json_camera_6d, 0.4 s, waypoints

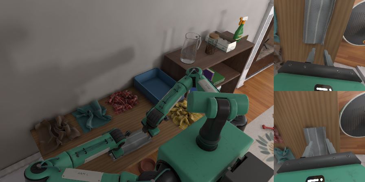R 58 258 1335, -18 59 79, 54 73 -42, 44. L -132 346 1230, -17 59 79, 54 73 -42, 30. Base. Camera 1158, 4 -75 -66
{"right": {"position": [0.058, 0.258, 1.335], "rotation": [0.822, -0.351, 0.448, 0.540, 0.730, -0.420], "gripper": 0.044}, "left": {"position": [-0.132, 0.346, 1.230], "rotation": [0.824, -0.353, 0.443, 0.539, 0.727, -0.424], "gripper": 0.030}, "base": [0.000, 0.000, 0.000]}

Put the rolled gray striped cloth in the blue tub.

{"right": {"position": [-0.011, 0.234, 1.328], "rotation": [0.823, -0.352, 0.446, 0.564, 0.603, -0.564], "gripper": 0.086}, "left": {"position": [-0.194, 0.301, 1.225], "rotation": [0.824, -0.349, 0.446, 0.562, 0.599, -0.571], "gripper": 0.030}, "base": [0.000, 0.000, 0.000]}
